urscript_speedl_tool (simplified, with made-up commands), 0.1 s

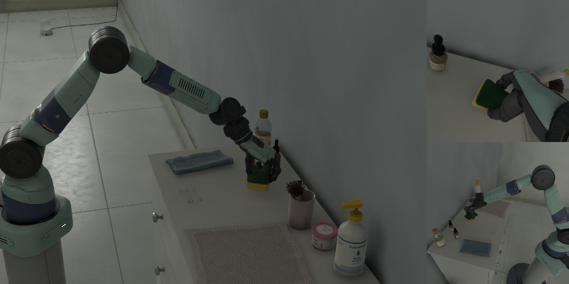R 154 942 1593, 0 100 0, 97 0 -24, 46, tips 15 12 125, 24 74 126, 6 73 126, -10 41 63, -21 40 58. Camera 1788, 0 46 89, 100 -1 0

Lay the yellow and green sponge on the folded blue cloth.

speedl(in_tool([0.083, -0.221, -0.002, 0.01, 0.03, 0.87]), a=5)
rq_move(175)
set_thumb([0.007, 0.013, -0.008])
set_index([0.000, 0.000, 0.000])
set_middle([0.000, 0.000, 0.000])
set_ring([0.000, 0.000, 0.000])
set_little([0.000, 0.000, 0.000])
